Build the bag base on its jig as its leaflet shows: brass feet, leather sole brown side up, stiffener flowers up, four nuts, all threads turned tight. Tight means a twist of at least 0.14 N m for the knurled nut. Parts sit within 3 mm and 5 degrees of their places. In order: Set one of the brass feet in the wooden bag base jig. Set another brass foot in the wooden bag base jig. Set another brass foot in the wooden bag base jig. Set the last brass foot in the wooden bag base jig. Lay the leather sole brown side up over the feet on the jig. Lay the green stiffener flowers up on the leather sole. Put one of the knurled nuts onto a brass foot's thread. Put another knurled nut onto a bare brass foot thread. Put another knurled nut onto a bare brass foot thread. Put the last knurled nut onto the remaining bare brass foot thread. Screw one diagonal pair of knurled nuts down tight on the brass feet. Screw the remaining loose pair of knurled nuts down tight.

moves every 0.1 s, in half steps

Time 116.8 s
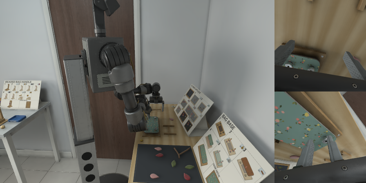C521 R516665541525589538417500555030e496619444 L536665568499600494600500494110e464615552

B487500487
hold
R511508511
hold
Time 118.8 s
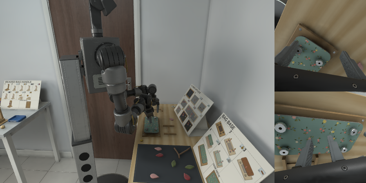C521 R521665526515596522472483594033e481620443 L528666559499600497594502534094e453618548

R520500462495554519500 L478500480503466500496
R518500461494554518500 L476500479503466500500
R518500461492554517500 L479500478502466501496
R518500464490554515500 L478500480502466501500
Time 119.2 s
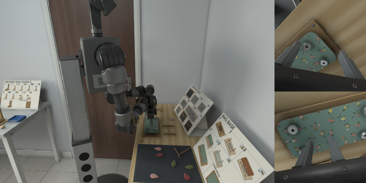C521 R525665518509599513512486598033e482620444 L523665555500600498583501556086e447620547

R520500462490554515500 L478500480502466501496
R518500464492554514500 L476502479503466500500
R517502462490554513503 L478506480502468501496
R518506464489552511500 L484514485502476501500
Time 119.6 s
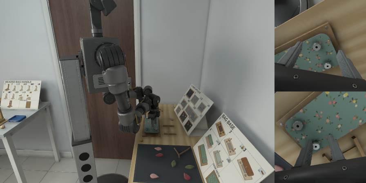C521 R528666511503600505548494588036e487620444 L519666551500600500568500573078e442621548

R516514467488548509500 L490524490500484500496
R512526479492534507500 L495528496
R506532489496516502500 L498524499500498500496
R500522497
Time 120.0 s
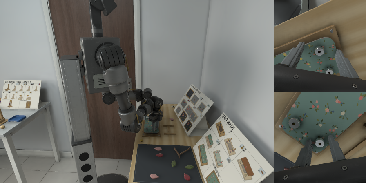C521 R530671507500600500565500576036e488619445 L518671550500600500564500577070e440621549

R498508499 L500504500500500500496
L500500500
L500500500500500500496
hold
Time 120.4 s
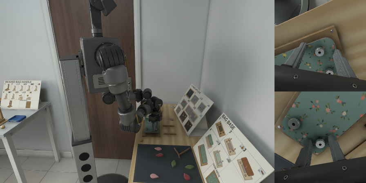C521 R530671507500600500564500577036e488619445 L518671550500600500564500577062e440621549

L500500500500500500496
R500500500500486500491 L500500500500488500465
R500500500500446500500 L500500500500446500500
R500500500500408500500 L500498500500406500500
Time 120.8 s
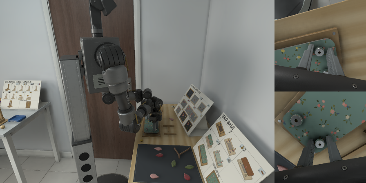C521 R530671507500600500553500585028e487619444 L518671550500600500553500585030e440621550

R501500498500388500500 L500498500500386500500
R501500498500382500500 L501500498500384500500
R501500498500384500500 L501500498500384500500
R501500498500384500500 L498500499500384500500
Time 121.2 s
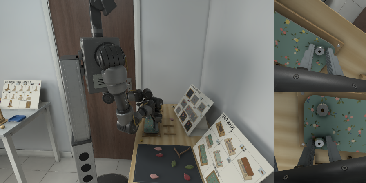C521 R530671507500600500476500597027e485620444 L518671550500600500477500597027e441621553

R500500497499384502500 L498500499500384500500
R498500499499384502500 L500500500500384500500
R500500500500384500500 L501500498500384500500
R501500498502384501500 L501500498500384500500
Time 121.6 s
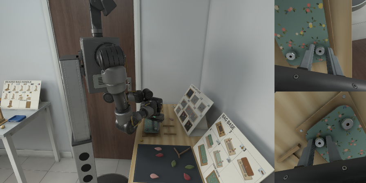C521 R530671506500600500413500549027e483620445 L518671550500600500413500549027e442621556

R501500498500386500500 L500500497500386500500
R501500498500384500500 L500500500500384500500
R501500498500384500500 L500500500500384500500
R501500498500396500473 L500500500500396500473
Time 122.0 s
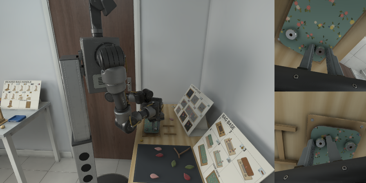C521 R531671506500600500407500463027e482620448 L518671550500600500407500463027e445620559

R500500500500436500500 L500500500500436500500
hold
L500500500
R500500500500516500500 L500500500500514500500
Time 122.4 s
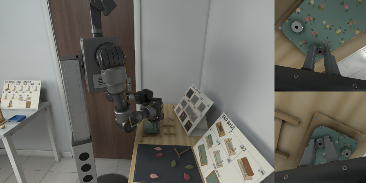C521 R531671506500600500416500446019e482619449 L518671550500600500416500446019e447620560

R500500500500560500500 L500500500500558500500
R500500500500602500500 L501500498500602500500
R500500500500622500500 L501500498500624500500
R500500500500628500500 L500500500500630500500
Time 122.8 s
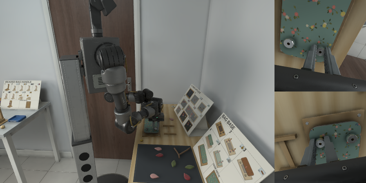C521 R531671506500600500401500513019e482620447 L518671550500600500401500513018e444620558

R500500500500628500500 L500500500500628500500
R502500501500628500500 L502500501500628500500
R502500501500628500500 L502500501500628500500
R502500501500628500500 L502500501500628500500
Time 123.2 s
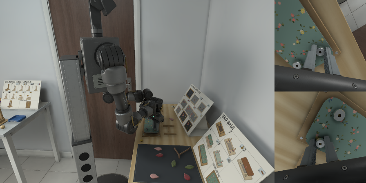C521 R530671506499600500438500579019e483620445 L518671550500600500438500579018e441621554

R502500501501628498500 L502500501500628500500
R503500500500628497500 L502500501500628500500
R503500500498630499500 L502500501500628500500
R503500500500630500500 L503500500500630500500
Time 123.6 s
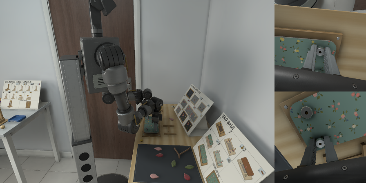C521 R530671506499600500534500594019e486620444 L518671550499600500533500594018e440621551

R503500500500628500500 L503500500500628500500
R503500500498628499500 L501500498498628499500
R501500498498628499500 L501500498498628499500
R501500498500626497500 L501500498500628500500
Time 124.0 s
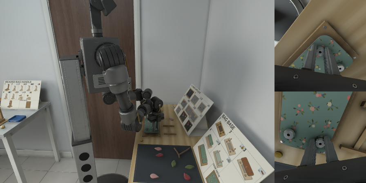C521 R530671506499600500594501534019e490619445 L518671550500600500594500534018e441621547

R501500498500628497500 L501500498500628500500
R501500498500630500500 L501500498500628500500
R501500498500628500500 L501500498498626499500
R501500498500612500500e515494510 L501500498498612499500
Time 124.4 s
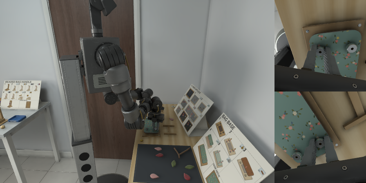C521 R531671506500600500585500448019e494617448 L518671550500600500586500449018e444620544

R501500498498568499500 L501500498500570500500
hold
L500500500500504500500
R501500498500500500500
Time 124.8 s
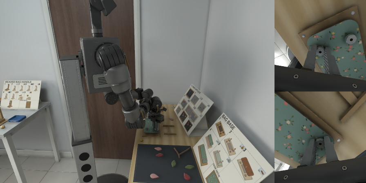C521 R531672506500600500574500432019e495617449 L518671550500600500573500432018e446620543

hold
R501500498500500500510 L500500500500500500510
R501500498500500500508 L501500498500500500509
hold
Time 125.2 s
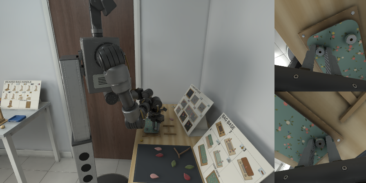C521 R531672506500600501573500432027e495617449 L518671550500600500573500432027e446620543

hold
R500500500500496500500 L499500502500498500500
R499500502500462500500 L499500502500464500500
R497500500500416500500 L500500500500416500500
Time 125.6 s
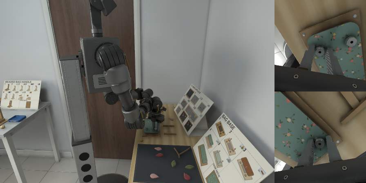C521 R531672506500600500579500438027e494617448 L518671550500600500579500438027e445620543

R498498499500382500500 L498500499500382500500
R500500497500374500500 L498500499500372500500
R500500500500372500500 L498500499500372500500
R499500502500372500500 L500500500500372500500
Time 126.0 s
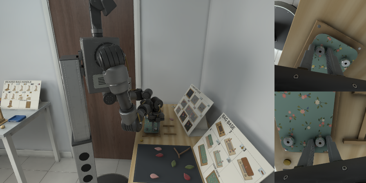C521 R531672506500600500596500529027e490619445 L518671550500600500596500528027e442621546

R502498501500370500500 L500500500500370500500
R500500500500370500500 L500500500500370500500
R500500500502370501500 L500498500500370500500
R500500500502372501500 L500498500500372500500
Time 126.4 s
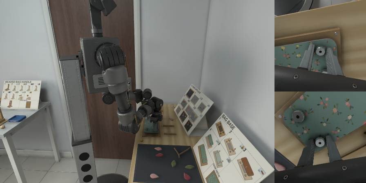C521 R531671506500600500537500593027e487620444 L518671550500600500537500593027e440621549

R500500500500372500500 L502500501500372500500
R500500500500370500500 L500500500500370500500
R498500499500372500500 L500500500500372500500
R498500499502372501500 L500500500500372500500
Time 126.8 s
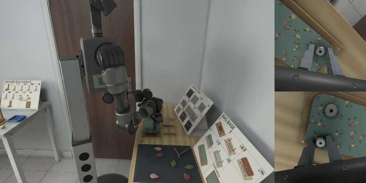C521 R531672506500600500460500592027e484620444 L518671550500600500460500592027e441621553

R500498500500372500500 L500500500500372500500
R500498500500372500500 L500500500500372500500
R500500500500374500500 L500500500500374500500
R500500500499370502500 L500500500500370500500
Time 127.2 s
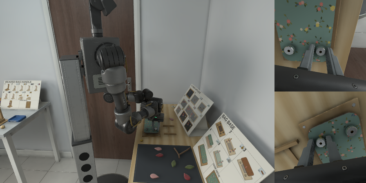C521 R531671506500600500401500516027e482620446 L518671550500600500401500516027e443621556

R499500502500370500500 L500498500500370500500
R500500500500374500473 L500498500500372500473e530492521
R500500500500408500500 L498500499499408502500
R500500500500454500500 L500500500500454500500
